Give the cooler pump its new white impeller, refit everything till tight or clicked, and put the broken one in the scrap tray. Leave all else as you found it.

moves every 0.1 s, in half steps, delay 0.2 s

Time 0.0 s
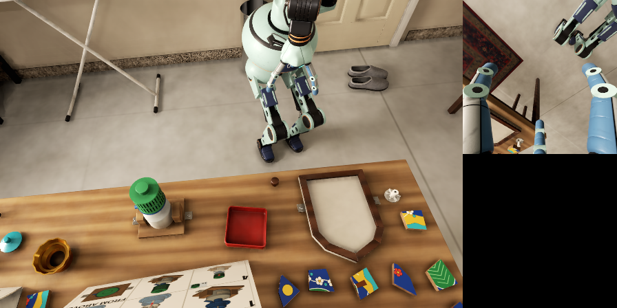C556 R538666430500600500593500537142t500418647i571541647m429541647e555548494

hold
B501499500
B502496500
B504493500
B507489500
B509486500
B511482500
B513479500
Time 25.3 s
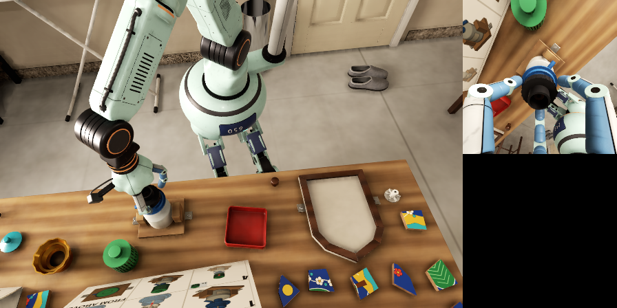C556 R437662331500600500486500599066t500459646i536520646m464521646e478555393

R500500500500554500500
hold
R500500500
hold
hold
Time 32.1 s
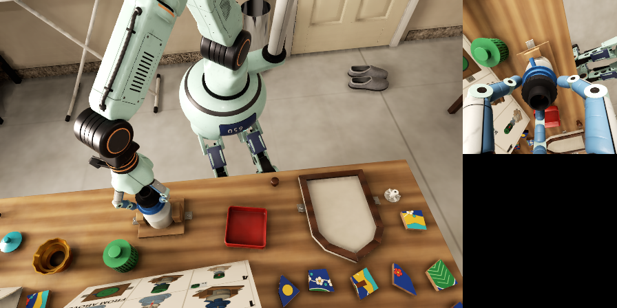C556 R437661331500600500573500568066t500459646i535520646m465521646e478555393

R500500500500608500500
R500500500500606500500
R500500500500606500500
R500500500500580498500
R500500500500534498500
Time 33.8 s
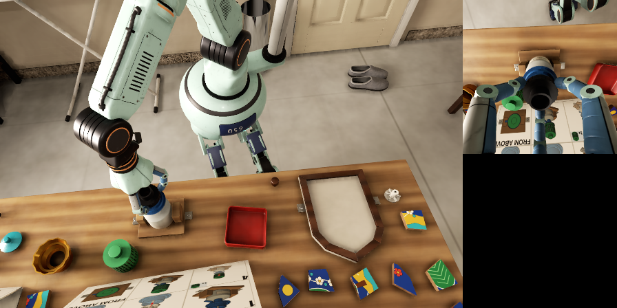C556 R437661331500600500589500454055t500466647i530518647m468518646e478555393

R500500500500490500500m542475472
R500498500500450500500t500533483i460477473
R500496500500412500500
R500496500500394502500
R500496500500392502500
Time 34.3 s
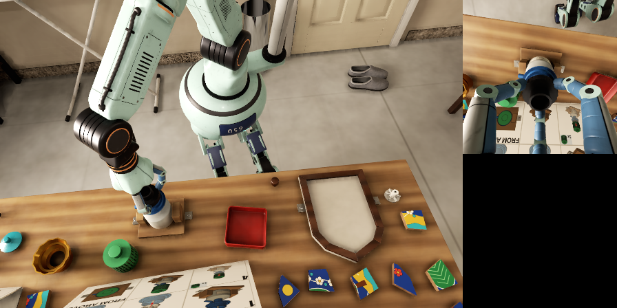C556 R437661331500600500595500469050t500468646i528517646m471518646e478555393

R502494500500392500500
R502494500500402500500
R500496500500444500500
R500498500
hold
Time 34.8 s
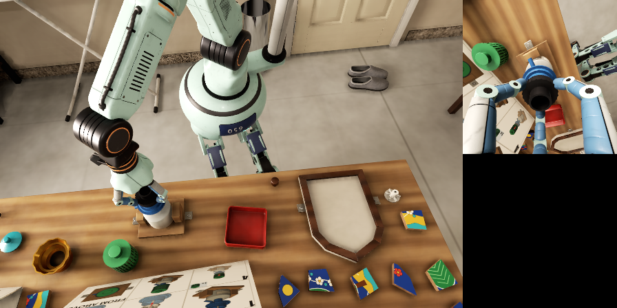C556 R437660330500600500575500566050t500468646i528516646m471518646e478555393

hold
R500480500498504500500
R496460500500508500500
R480452504500512500500i460478473m541474472
R458456506500514500500
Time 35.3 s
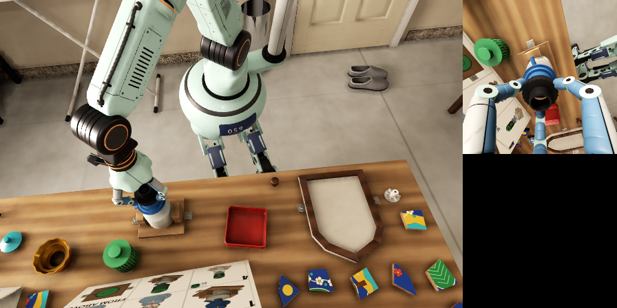C556 R437659330500600500574500567050t500468645i528516646m471518646e478554394

R430468510500516500500
R414488512500516500500
R406516514500516500500
R408542514500516500500
R420566512500516500500
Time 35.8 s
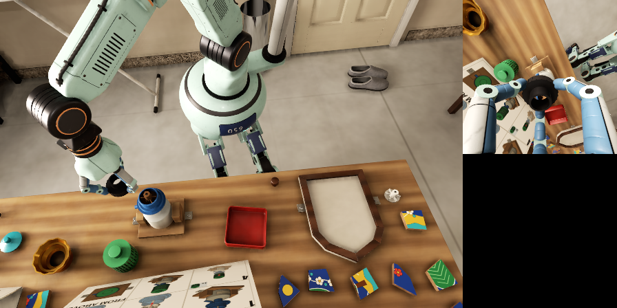C556 R423649333500600500582500557050t500468645i528517646m470518646e474554395

R436584510500516502500
R454596508500516502500
R466602506500518502500
R478604506500516502500
R486604504500516502500
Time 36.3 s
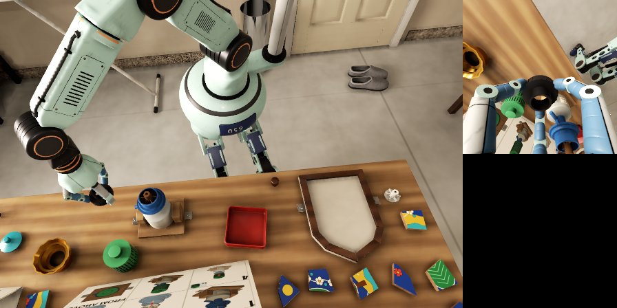C556 R402671336501600500591499542050t500468645i528517645m470518646e459564387

R492590502500514502500
R498570500500510502500
R500546500
R502526500
R502512500
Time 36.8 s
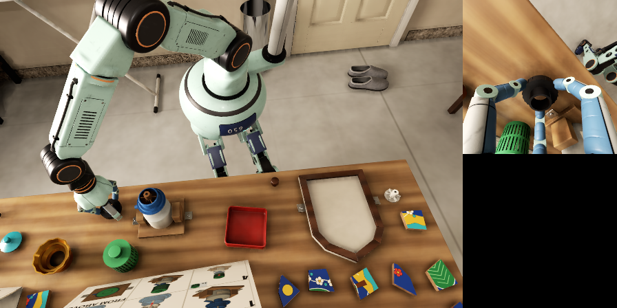C556 R399694337500600501595500531050t500468645i528517645m470518646e450575379

hold
hold
R500500500t500517493i477487490m523485490
R500498500t500501500i499500500m501500500
Rt500498500i502501500m499501500
R500494500t500497500i503502500m497502500
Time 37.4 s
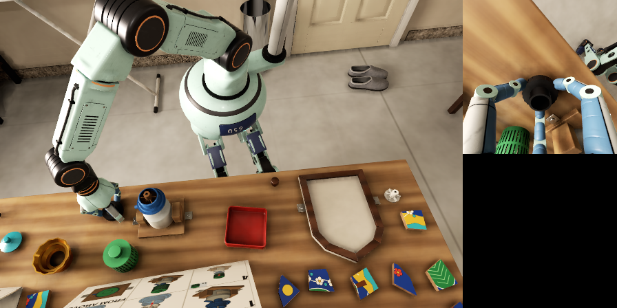C556 R399697337500600500595500531050t500468645i528517646m470518646e449577378

R500480500t500494500i505502500m496502500
R500462500t500494500i505502500m496502500
R502436500m498501500
R506416498t500498501i502501501
R512404498
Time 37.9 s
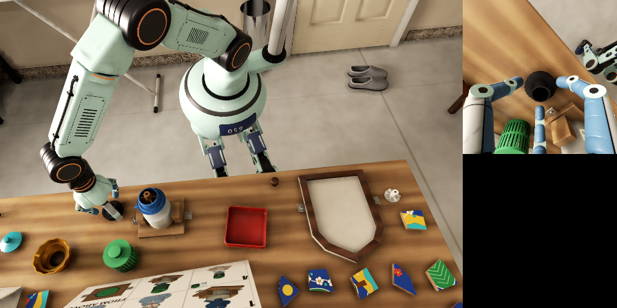C556 R399692337500600500595500531063t500461646i533520646m465520646e450574379

R518402496500500498500
R530400494
R540404494
R556412490
R568424488
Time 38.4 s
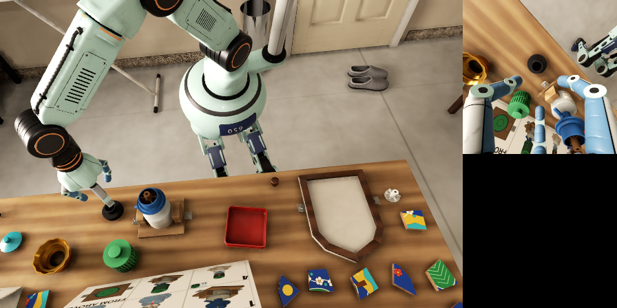C556 R405664336500600500595500530066t500459647i535521647m465521646e460563388

R582440488
R592456486
R590482486
R580506486
R556522490
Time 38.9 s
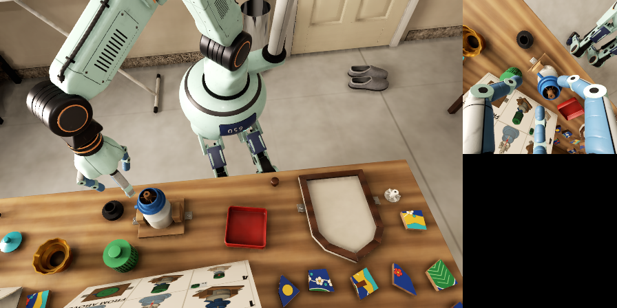C556 R426647332499600500595501530066t500459647i535521647m465521646e475554396

R530528496
R512518498
hold
R500500500
hold
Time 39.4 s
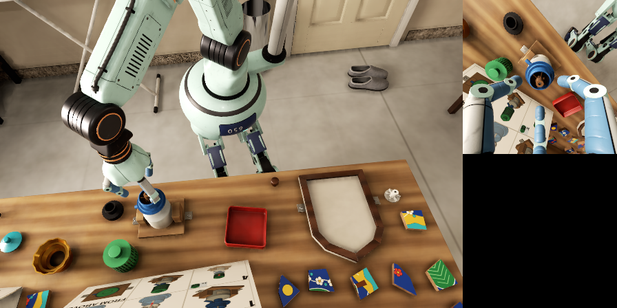C556 R437652331500600500595500530066t500459647i535521647m465521646e480553397

Rt500506500i495496500m505497501
R500502500t500512500i489493500m510494501
R500504498t500512500i489494500m510494500
R500506498t500512500i489494500m511493500
R500506500t500504499i494497498m506496498
R500508500t500515494i481489491m520489491
R500508500t500504499i495497498m505497498
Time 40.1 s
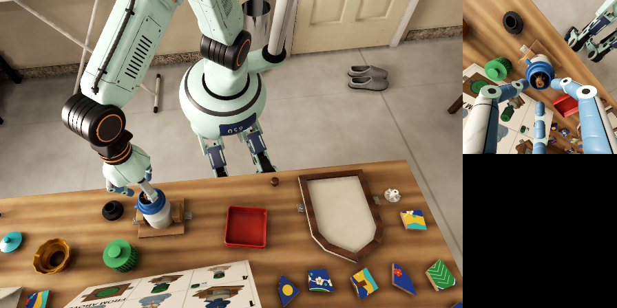C556 R437652330500600500595500531040t500473647i524514647m475514647e479553396

R500508500t500514494i483490491m517490491
R500510500t500496503i506503504m494503504
R500510500t500506499i493496498m507496498
R500512500t500493504i510506506m490506506
R500512500
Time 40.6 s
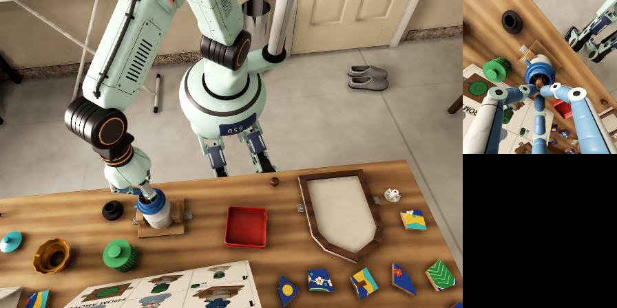C556 R437654330500600500595500531007t500486642i508505640m491505640e479554396

R500514500
R500514500
R500514500
R500512500
R500510500
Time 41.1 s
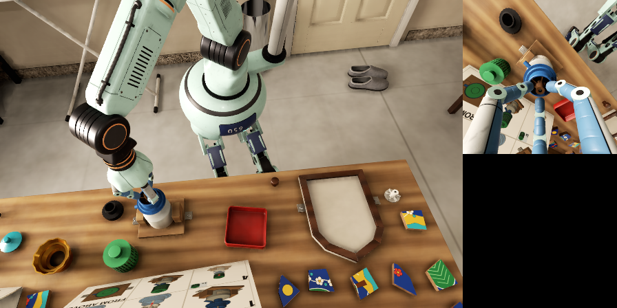C556 R437658330500600500595500531026t500479646i518510646m482511646e478554394

R500506500
hold
Rt500499500
hold
Ri496497500m504498500
hold
Ri495497500m505497500
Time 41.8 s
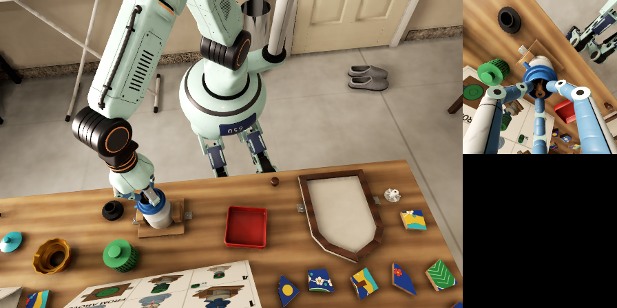C556 R437660330500600500595500531027t500479646i518511647m481511647e478555394

Ri495497500m505497500
Ri495498500m505497500
Ri495497500m505497500
Rt500503499i496498498m504498498
Rt500508497i491495494m509495494
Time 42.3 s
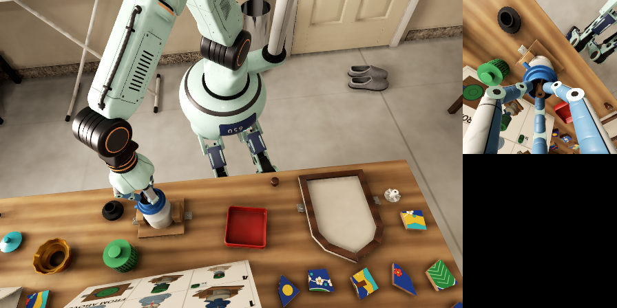C556 R437660330500600500595500531019t500478646i513507647m487508647e478555393

Rt500513494i484491489m516491489
Rt500515493i482489487m519489487
Ri482489488m518490488
Rt500507497
hold
R498492500i482491488
R498484500m518492489
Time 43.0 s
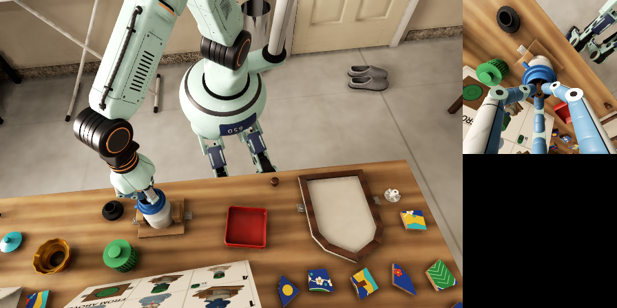C556 R437661330500600500595500531010t500486643i511505646m488505646e478555393

R496470498
R498460498i482492489
R504454498
R516454498
R538468494
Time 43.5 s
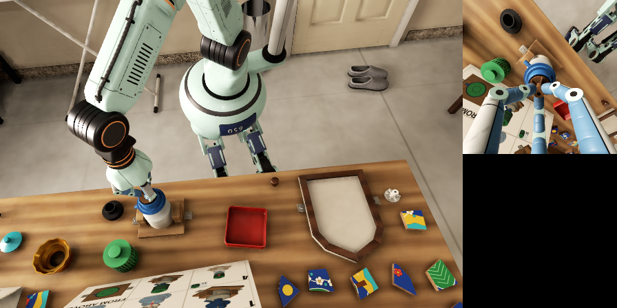C556 R437655330500600500595500531010t500485643i511505646m488505646e479554395

R562488492
R582510488
R596526486
R600538488
R600544488
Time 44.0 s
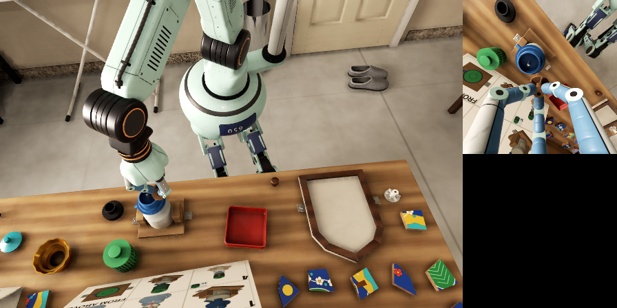C556 R447649329500600500595500530010t500485643i511505646m488505646e485551400

R596550488
R592556488
R590560488
R586564488
R578568490
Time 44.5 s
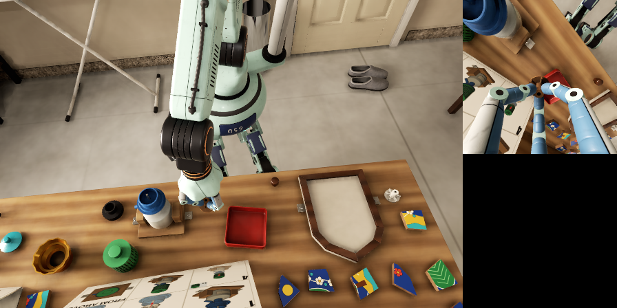C556 R477662325499600500595500531010t500485643i511505646m488505646e491553396

R568572492
R546562494
R526548498
R512528500
hold
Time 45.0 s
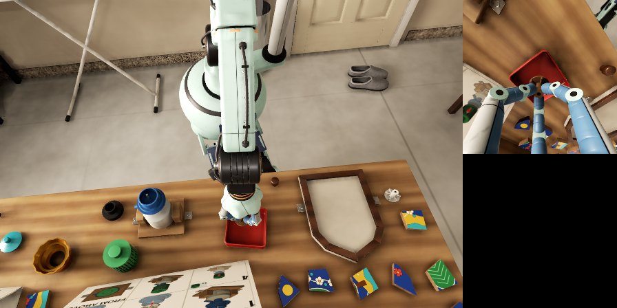C556 R495679322500600500595500531010t500485643i511505646m488505646e496559386

hold
hold
Rt500508496i482493489m518493490
R500504500
R500522500
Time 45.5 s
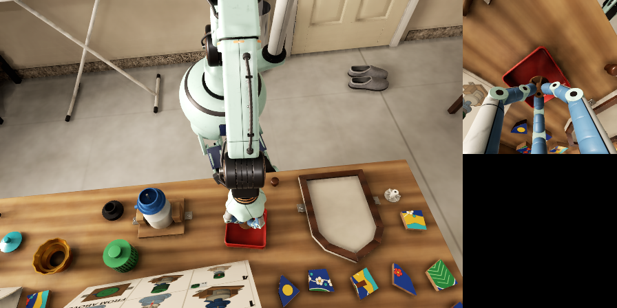C556 R498684322500600500595500531010t500485643i511505646m488505646e497561384

R500540500
R500542498
R500532500
R500516500
hold
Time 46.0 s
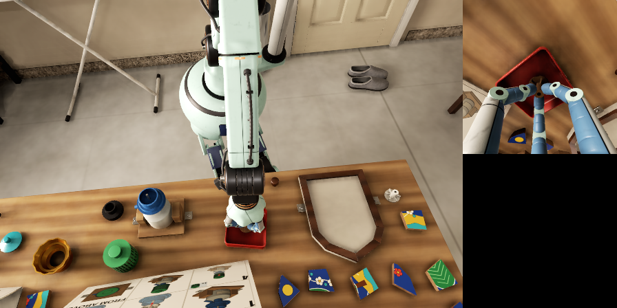C556 R498692322500600500595500531010t500486643i511505646m489505646e497564380

hold
Rt500506497i486494492m514495492
R500498500t500502499i495498498m505498498
R500496500t500499500i501501500m499500500
R500494500t500497500i503502500m497501500
R500482500t500497500m498502499
R502468502
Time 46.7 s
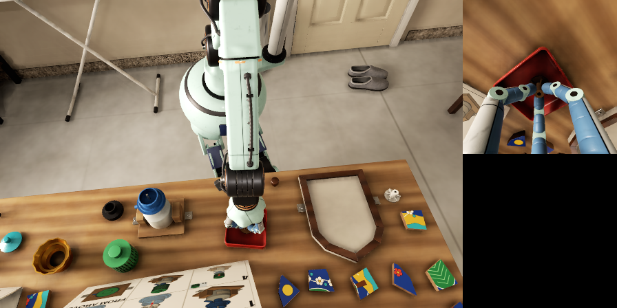C556 R498693322500600500595500531012t500485643i511506646m488505646e497565379

R512462504t500499501i504503500m496503500
R530464506t500499502i505503500m496503501
R556470512t500498502m496503501
R580474516500498500500t500497502i502502501
R594480520i501501501
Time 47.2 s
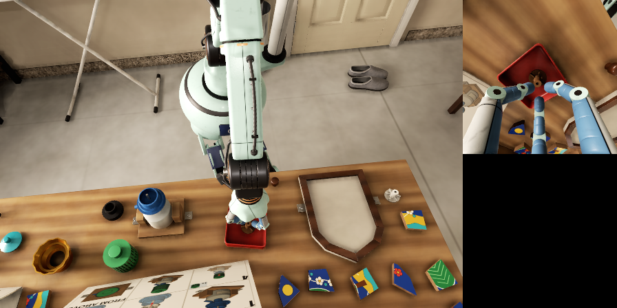C556 R501685322500600500595500531021t500481645i516509646m483509646e498561384

R602482522502498500500
R602486522
R602490520500498498500
R604492522500498498500
R604494522502498498500
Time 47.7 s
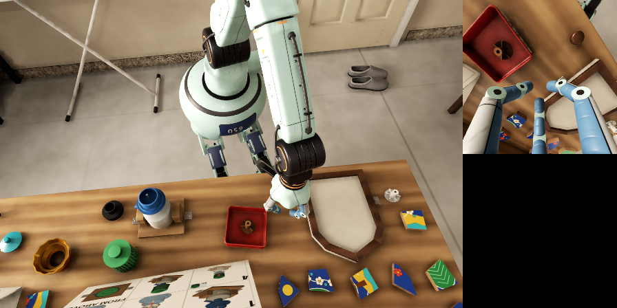C556 R524679327499600500595501532027t500479646i519511647m481510646e506559389

R602496522502498498500
R604498520500498498500
R602500522
R604500522500498498500
R602502522
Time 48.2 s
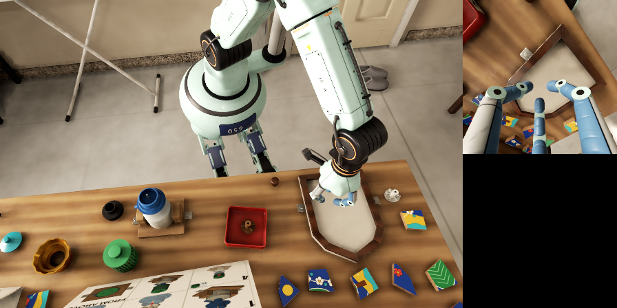C556 R555678333499600500594501534027t500479646i519511647m481510646e516562390

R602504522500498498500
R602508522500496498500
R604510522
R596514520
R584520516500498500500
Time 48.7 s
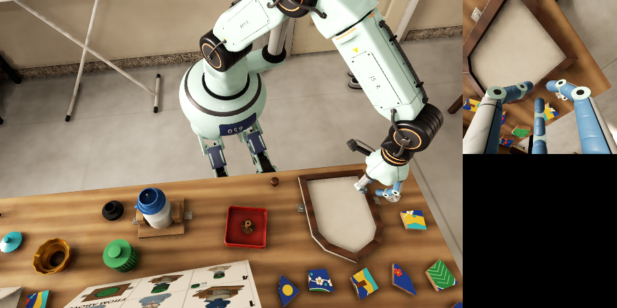C556 R584678339500600500593500536027t500479646i519511647m481510646e530569389

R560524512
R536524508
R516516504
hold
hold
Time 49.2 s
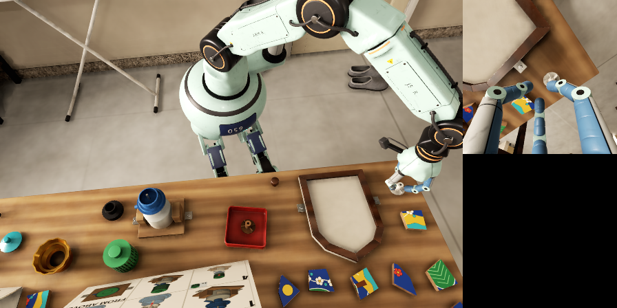C556 R603683343499600500593501537027t500479646i519511647m481510646e542579388

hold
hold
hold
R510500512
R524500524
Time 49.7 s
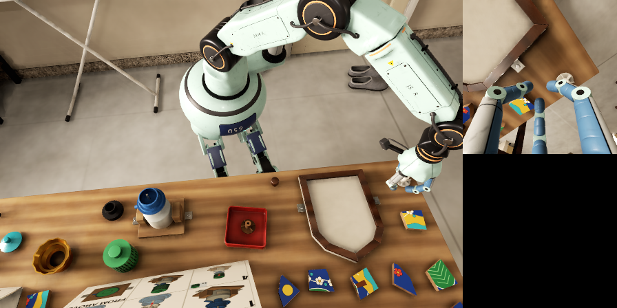C556 R604685343500600500593500537027t500479646i519511647m481510646e543580388

R534500534
R538500540
R536500538
R528500528
R516500516
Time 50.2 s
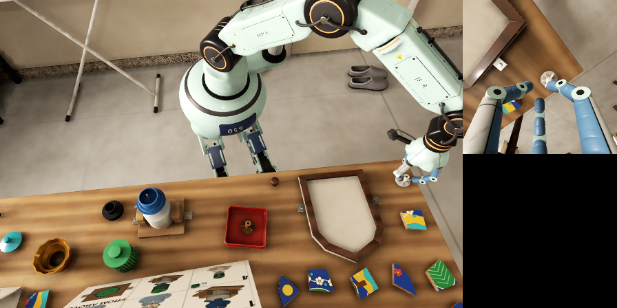C556 R611685350500600500593500537027t500479646i519511647m481510646e546581391

hold
hold
hold
R500520496
R502540496
R502544496
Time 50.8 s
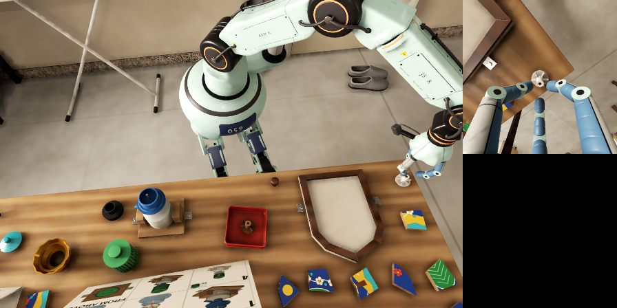C556 R615684354500600500593500537027t500479646i519511647m481510646e548582392

R500536498
R500522500
hold
hold
hold
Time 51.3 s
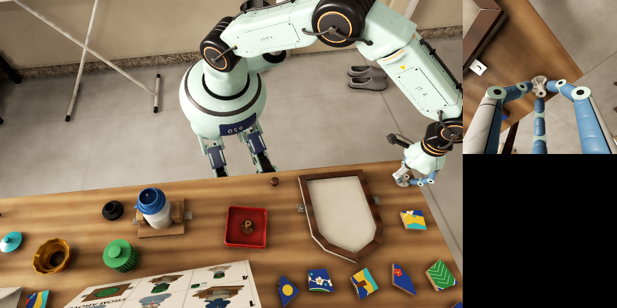C556 R615694353500600500593500537027t500479646i519511647m481510646e551586390

Rt500505500i495497500m504498500
hold
Rt500505500i495497500m504498500
Rt500505500i495497500m504498500
Rt500505500i495497500m504498500
Rt500505500i495497499m504498500
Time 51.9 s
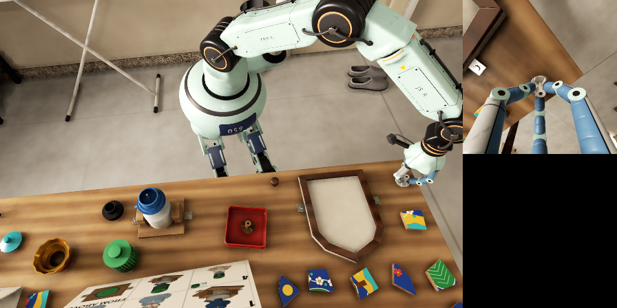C556 R615694353500600500593500537017t500484647i514508647m485508646e551586390

Rt500502499i496498498m503498499
Rt500507496i489494493m510494494
Rt500513492i482490488m517490489
Rt500515492i481489488m519490488
R496492500i482490488
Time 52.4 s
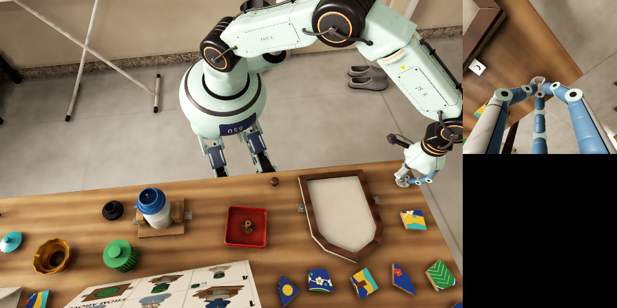C556 R615694353500600500593500537010t500487646i511506646m487507646e551586390

R490480498t500513493i482491489
R472468496m518489488
R444460492
R420460490
R406462488
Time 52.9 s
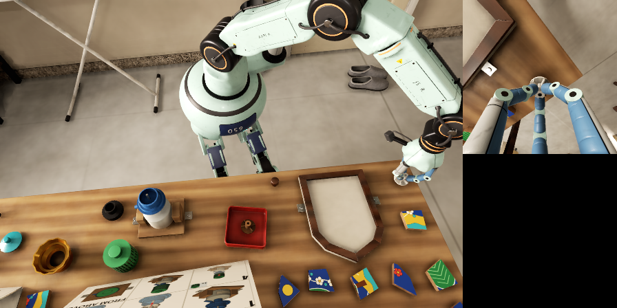C556 R611689353500600500593500537009t500488646i510505646m488507646e548583391

R398462486
R398464486
R396466486
R394468484
R396468484
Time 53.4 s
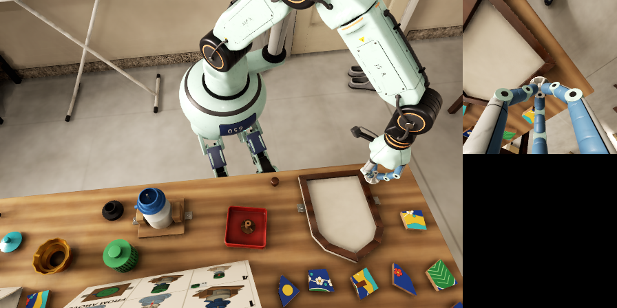C556 R584678350500600500593500537009t500488646i510505646m488507646e530566393

R396470486i481492489
R394472486
R392472484
R392472484
R394472484
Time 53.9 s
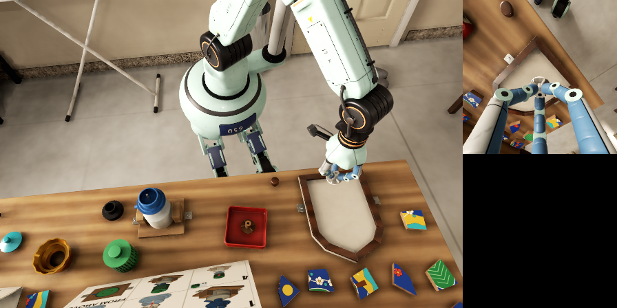C556 R557671346501600500593500537009t500488646i510505646m488507646e513555399

R396474484
R394474484
R394476484
R392476484
R394476484
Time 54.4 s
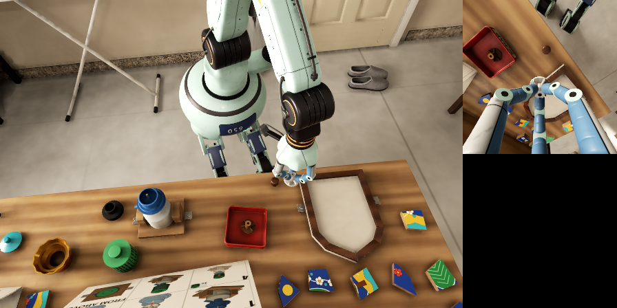C556 R525663342501600500593499537009t500488646i510505646m487507646e501549407

R394478484
R392478484
R390478482i481493489m518489488
R392480482
R390482484500500502500
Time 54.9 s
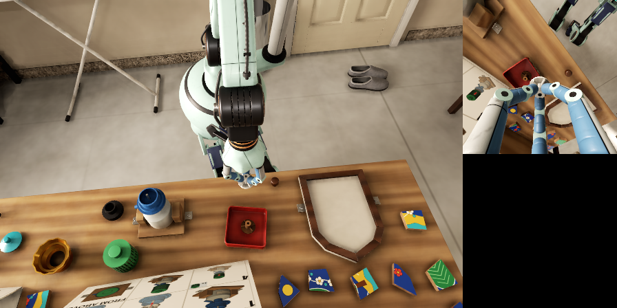C556 R495656338501600500593499537009t500488646i510505646m487507646e495547411

R390484484
R390484482
R390484482
R388488482
R392494482
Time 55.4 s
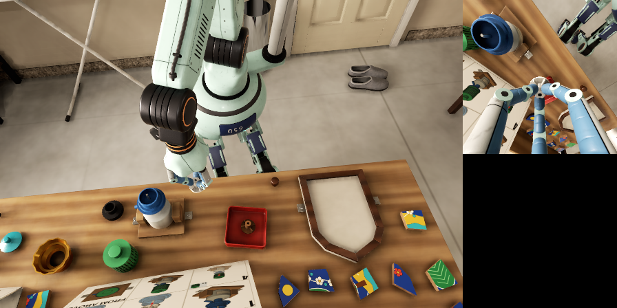C556 R468652335501600500593499537009t500488646i510506646m487507646e491548408

R400500484
R418506488
R446516492
R470516494
R488508498
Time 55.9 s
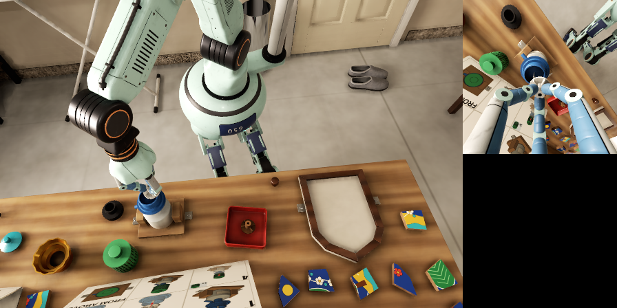C556 R441651331501600501593499537009t500488646i510506646m487507646e481552398

hold
hold
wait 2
R500502500
R500506500
R500510500
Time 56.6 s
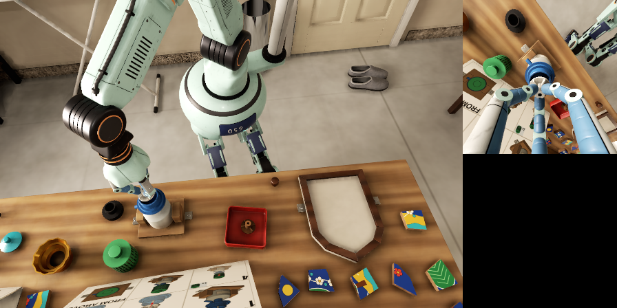C556 R437653330500600500593500537009t500488646i510506646m487507646e479553396

R500510500
R500510500t499513493i482492489m519490487
R500512502
R500512502
R500512500
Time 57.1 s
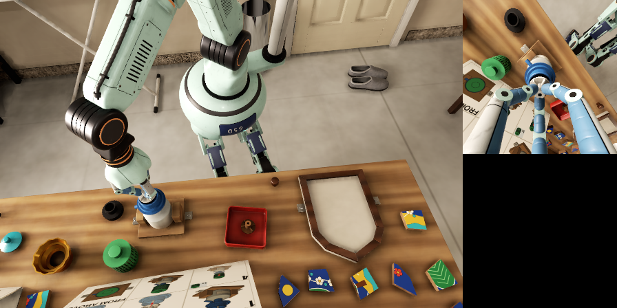C556 R437655330500600500593500537009t500488646i510506646m487507646e479554395

R500512500
R500510500
R500510500
R500510500
R500510500
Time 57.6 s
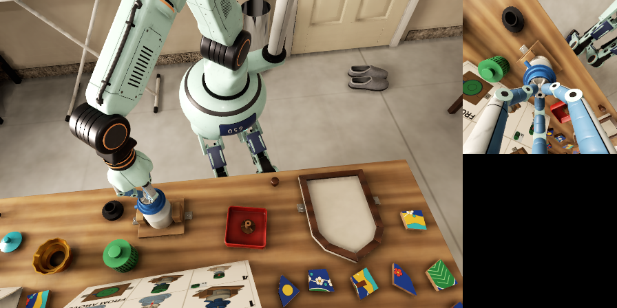C556 R437658331500600500593500537009t500488646i510506646m487507646e478554394

R500512500
R500512500
R500512500
R500500500
hold
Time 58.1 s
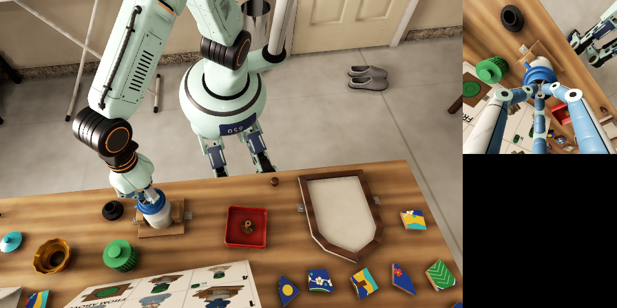C556 R436661331500600500593500537009t500489646i510506646m487507645e478555393

Rt499512493i482493490
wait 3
R500500500t499508496i488495494m513493493
R500498500t500502499i497499499m503498499
Rt500499500i501501500m499501500
R500494500t500497500i503502500m497502500
R500480500t500493500i507504500m495503500
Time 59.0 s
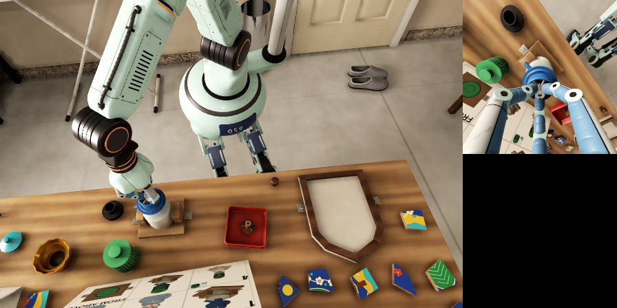C556 R436660331500600500593500537011t500487646i511506647m486507646e478555394

R498466500t500479500i519511499m483510500
R484458502t500473501i524514500m477513501
R464458504m483510500
R436470508500502500500
R416484512500504500500m497502500
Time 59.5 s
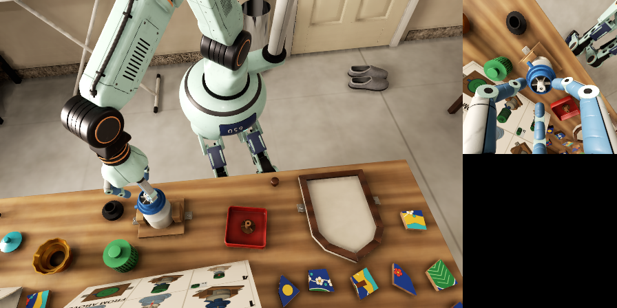C556 R434652331500600500593500537057t500463647i531518647m468518647e479554396

R406506514
R408530514500502500500
R418556514
R432574512500504502500
R450586508
